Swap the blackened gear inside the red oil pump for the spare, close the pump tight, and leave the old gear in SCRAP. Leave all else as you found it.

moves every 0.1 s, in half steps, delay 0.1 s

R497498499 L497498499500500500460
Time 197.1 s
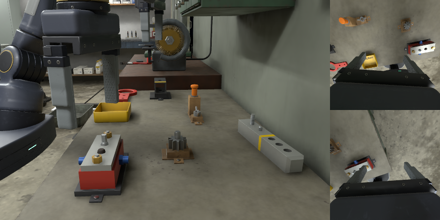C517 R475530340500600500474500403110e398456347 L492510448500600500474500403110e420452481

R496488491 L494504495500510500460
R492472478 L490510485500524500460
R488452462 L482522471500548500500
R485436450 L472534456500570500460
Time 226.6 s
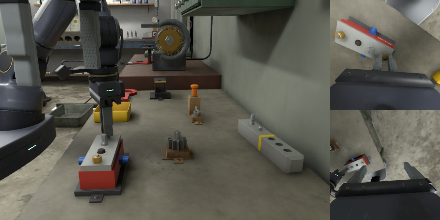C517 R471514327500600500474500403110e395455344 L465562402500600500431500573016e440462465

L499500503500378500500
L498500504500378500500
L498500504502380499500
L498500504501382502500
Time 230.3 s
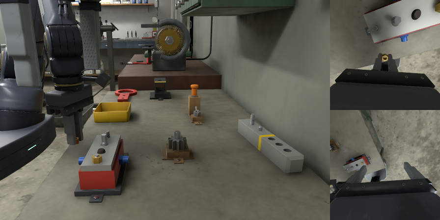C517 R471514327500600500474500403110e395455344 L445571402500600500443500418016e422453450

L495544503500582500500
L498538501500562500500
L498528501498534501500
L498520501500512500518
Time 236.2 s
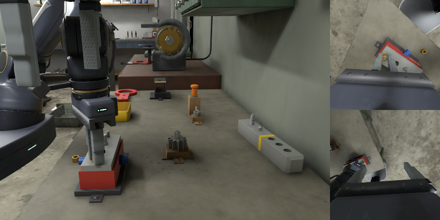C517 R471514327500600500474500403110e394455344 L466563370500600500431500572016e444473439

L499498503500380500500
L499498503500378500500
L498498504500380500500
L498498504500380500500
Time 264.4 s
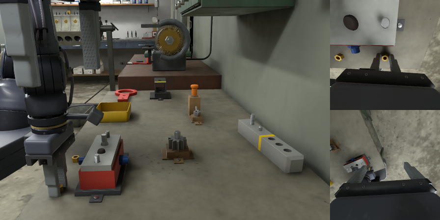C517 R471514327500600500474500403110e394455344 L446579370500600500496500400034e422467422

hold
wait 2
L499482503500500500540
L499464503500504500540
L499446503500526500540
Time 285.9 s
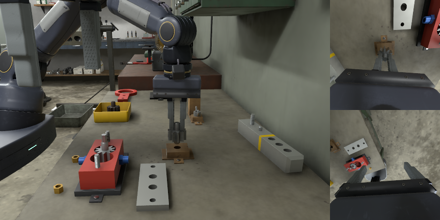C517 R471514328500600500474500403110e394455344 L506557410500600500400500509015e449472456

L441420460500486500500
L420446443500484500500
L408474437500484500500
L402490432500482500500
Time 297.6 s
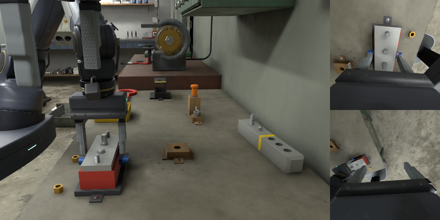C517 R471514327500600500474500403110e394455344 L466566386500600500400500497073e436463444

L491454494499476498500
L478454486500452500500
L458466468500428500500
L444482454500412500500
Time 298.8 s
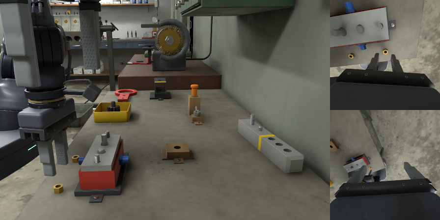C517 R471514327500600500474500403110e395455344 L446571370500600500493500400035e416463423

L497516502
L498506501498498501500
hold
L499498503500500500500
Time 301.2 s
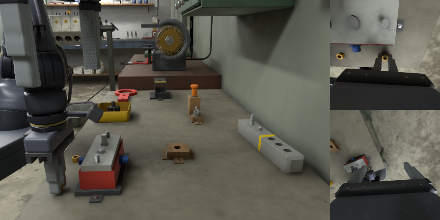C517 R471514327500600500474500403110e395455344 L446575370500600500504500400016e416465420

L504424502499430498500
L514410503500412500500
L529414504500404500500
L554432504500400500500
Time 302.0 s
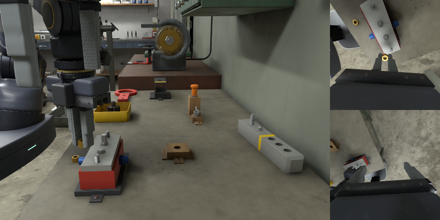C517 R471514327500600500474500403110e395455344 L463555370499600501593501464016e411464419

L519520504499474498500
L504516502499488498500
hold
hold
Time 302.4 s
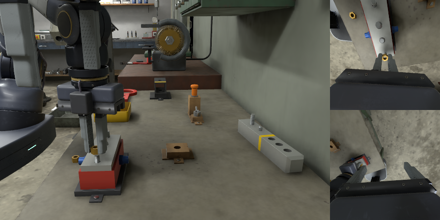C517 R471514327500600500474500403110e394455344 L466558370500600500597500476016e412466417

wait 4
L499504503
L498512504
L498518504
L499516503
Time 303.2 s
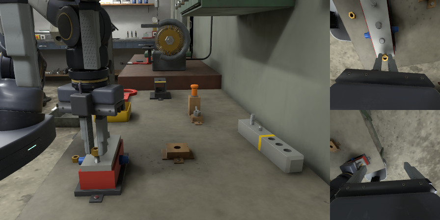C517 R471514327500600500474500403110e394455344 L466561371500600500597500475016e413466416

hold
L498502501
hold
hold
L498502501500546500500
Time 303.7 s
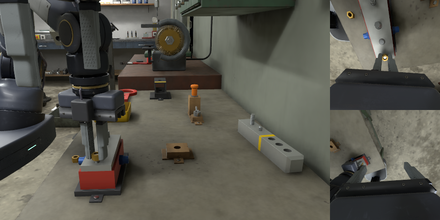C517 R471514327500600500474500403110e395455344 L466562371500600500597500475016e413467416

L498502501500592500500
L498502501500616500500
L498502501500620500500
L497502502500620500500
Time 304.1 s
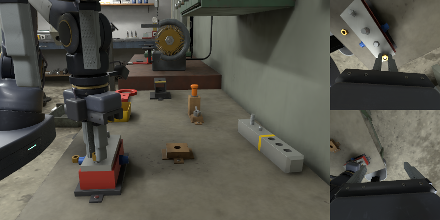C517 R471514327500600500474500403110e395455344 L466562371500600500566500425016e419465421

L497502502500618500500
L497502502500620500500
L497502502500620500500
L497502502500618500500
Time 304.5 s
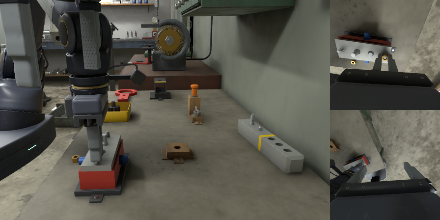C517 R471514327500600500474500403110e394455344 L466562370500600500479500402016e425465426

L497502502500620500500
L497502502500620500500
L498502504500618500500
L498502504500620500500
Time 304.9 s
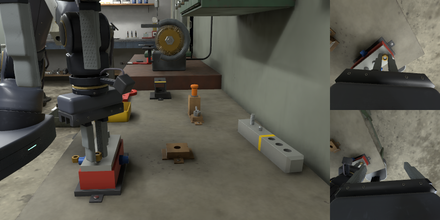C517 R471514327500600500474500403110e394455344 L466562370500600500413500450016e432467431

L498502504500616500500
L498502504500618500500
L498502504500618500500
L498502504500620500500
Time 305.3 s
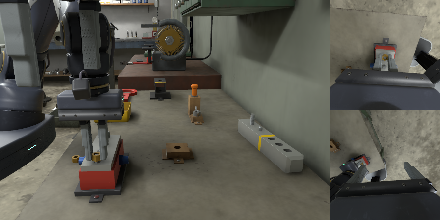C517 R471514327500600500474500403110e394455344 L466562370500600500402500518016e438469435

L498502504500620500500
L498502504500620500500
L499502503500618500500
L499502503500620500500
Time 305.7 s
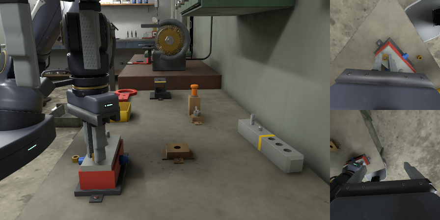C517 R471514327500600500474500403110e394455344 L466562370500600500456500590016e443472439

L499502503500618500500
L499502503500620500500
L499502503500612500512
L499502503500572500500
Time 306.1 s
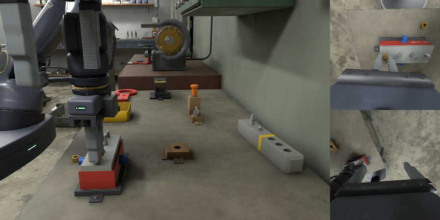C517 R471514327500600500474500403110e394455344 L466562371500600500527500596016e448476442

L499502503500530500500
hold
L498498501500494500500
L498498501500452500500
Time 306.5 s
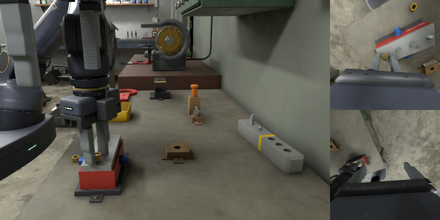C517 R471514327500600500474500403110e394455344 L466562371500600500547500588028e449477442

L498498501499406498500
L498496501499382498500
L498496501500378500500
L498498501500376500500
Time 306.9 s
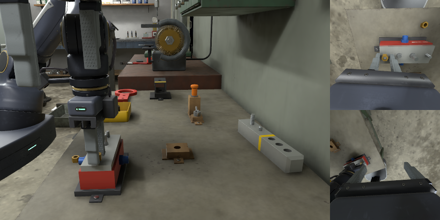C517 R471514327500600500474500403110e394455344 L466562371500600500484500599028e445473440

L498498501500378500500
L498498501500378500500
L498498501500378500500
L498498501500376500500
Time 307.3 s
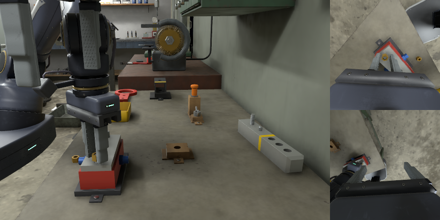C517 R471514327500600500474500403110e394455344 L466562370500600500415500552028e439470436

L499498503500376500500
L498498501500376500500
L498498501500376500500
L498498501500378500500
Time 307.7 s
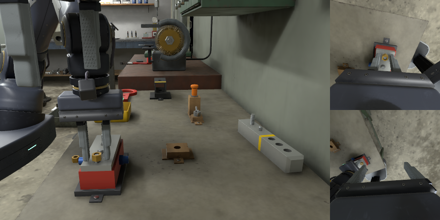C517 R471514327500600500474500403110e394455344 L466562370500600500406500467028e433467432

L499500503500378500500
L498500501500378500500
L498498501500378500500e464496469
L498498501500376500500
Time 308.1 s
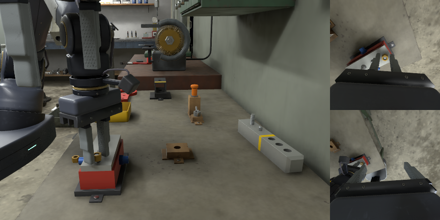C517 R471514327500600500474500403110e394455344 L466562370500600500464500407028e426466426

L498498504500378500500
L498500504500378500500
L499498503500378500500
L498498501500378500500
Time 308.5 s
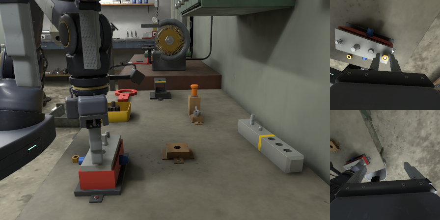C517 R471514327500600500474500403110e394455344 L466562370500600500549500413028e419466421

L498498501500378500500
L498500501502378499500
L499498503502384499472
L499498503500424500500
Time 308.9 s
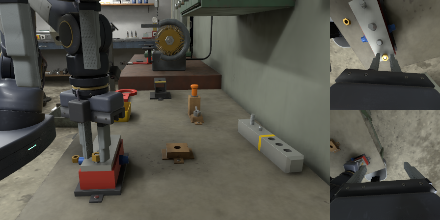C517 R471514327500600500474500403110e395455344 L466562370500600501598500480028e412467415

L499498503
hold
hold
hold
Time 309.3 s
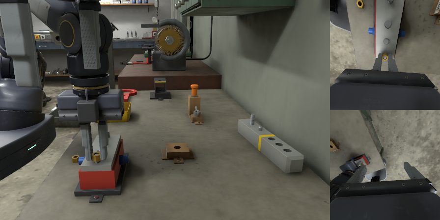C517 R471514327500600500474500403110e395455344 L466562370500600500600500503016e412468414

L498500501499508498500
L498500501499548498500
L498500501500594500500
L498500501500620500500
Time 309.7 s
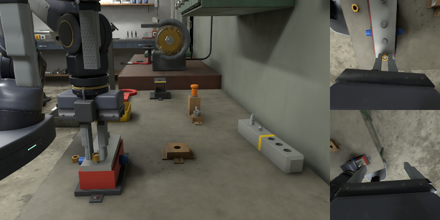C517 R471514327500600500474500403110e395455344 L466562370500600500596500471016e414467416

L498500501500622500500
L498500501500624500500
L498500501500624500500
L498500501498624501500
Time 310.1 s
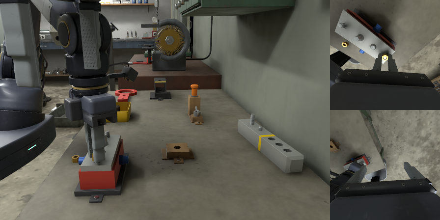C517 R471514327500600500474500403110e395455344 L466562370500600500539500408016e421465422

L498500501498622501500
L498500501500626500500
L498500501500624500500
L498500501500624500500
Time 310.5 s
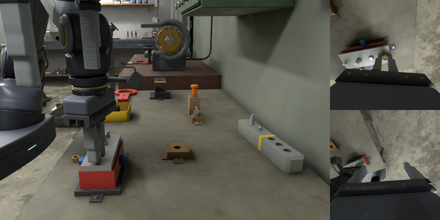C517 R471514327500600500474500403110e394455344 L466562370500600500456500410016e428466428

L498500501500624500500
L498500501501624502500
L498500501501624502500
L498500501500622500500
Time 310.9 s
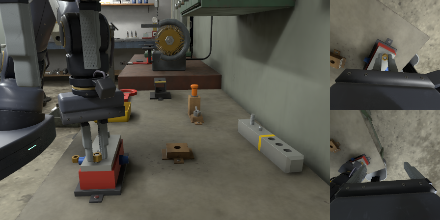C517 R471514327500600500474500403110e394455344 L466562371500600500403500478016e434468433

L498500501500622500500
L498500501500622500500
L498500501498626501500
L498500501500622500500
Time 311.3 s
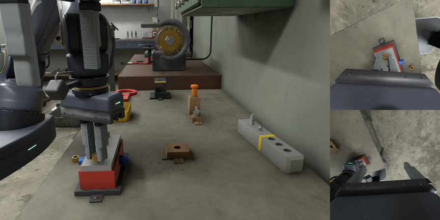C517 R471514327500600500474500403110e394455344 L466562371500600500420500560016e441470437

L498500501500622500500
L498500501500624500500
L498500501500624500500
L498500501500624500500
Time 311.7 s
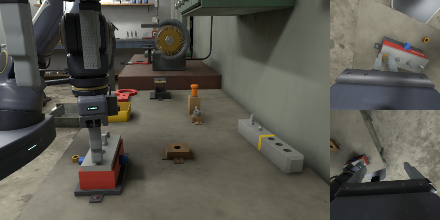C517 R471514327500600500474500403110e394455344 L466562370500600500495500600016e446474441

L498500501500614500512
L498500501501576502500
L498500501501532502500
L498500501500506500500
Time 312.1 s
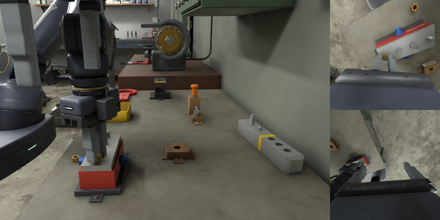C517 R471514327500600500474500403110e394455344 L466562370500600501547500588028e449477442

hold
hold
L497498502500450500500
L497498502500402500500
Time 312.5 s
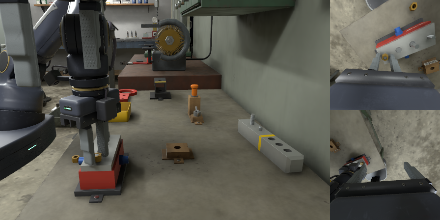C517 R471514327500600500474500403110e394455344 L466562370500600500527500596028e449477442

L498498501500378500500
L498500501500378500500
L498498501500376500500
L498498501500376500500
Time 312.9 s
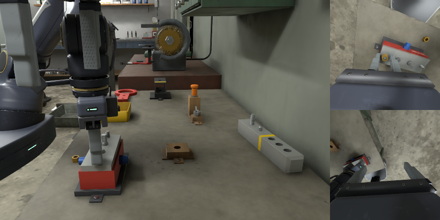C517 R471514327500600500474500403110e394455344 L466562370500600500455500589028e444473439

L499498503500374500500
L499498503500378500500
L498498501500376500500
L498498501502374499500
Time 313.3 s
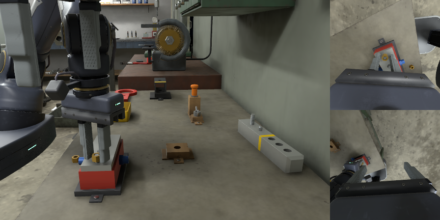C517 R471514327500600500474500403110e394455344 L466562370499600500401499511028e438469435

L498498501502376499500
L498498501500376500500
L499498503499378498500
L499500503500376500500
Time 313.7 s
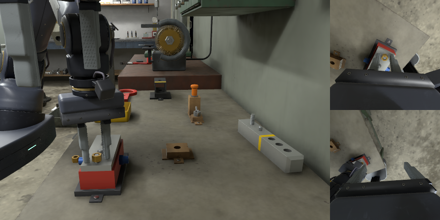C517 R471514327500600500474500403110e394455344 L466562370500600500421500439028e431467430

L498500501500378500500e464494469
L498500501500378500500
L498498501500376500500
L498498504500376500500
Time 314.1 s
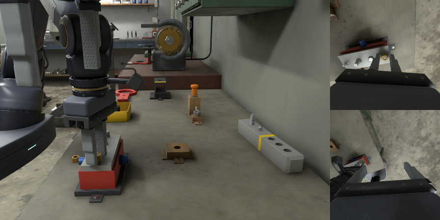C517 R471514327500600500474500403110e394455344 L466562370500600500496500400028e424465425

L499498503500378500500
L498498501500378500500
L498498501500378500500
L497498502502378499500
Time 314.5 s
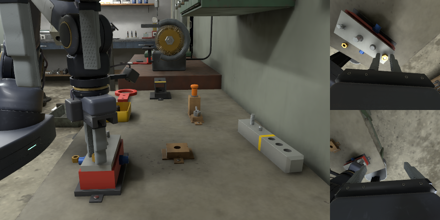C517 R471514327500600500474500403110e394455344 L466562370500600500581500441028e417466419

L498500504502376499500
L499500503499386498472
L499500503499424498500
hold
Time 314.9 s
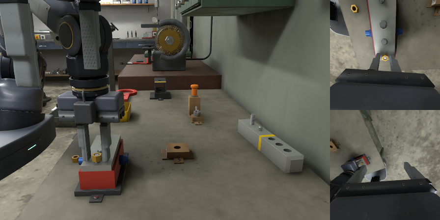C517 R471514327500600500474500403110e395455344 L466562370500600500600500501021e411467414

L498498501
L498498501500500500500
hold
L498498501500508500500
L498498501500550500500
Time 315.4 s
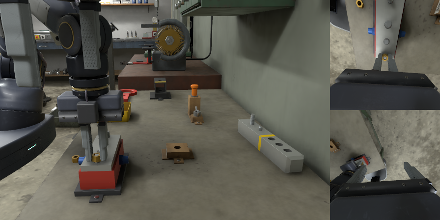C517 R471514327500600500474500403110e394455344 L466562370500600500600500503016e411467414

L498498501500594500500
L498498501500618500500
L498498501501622502500
L498498501501624502500
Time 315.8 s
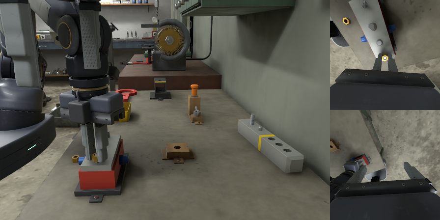C517 R471514327500600500474500403110e394455344 L466562370501600500581500442016e417466419

L498498501499622503500
L498498501499624503500
L498498501500624500500
L498498501500622500500
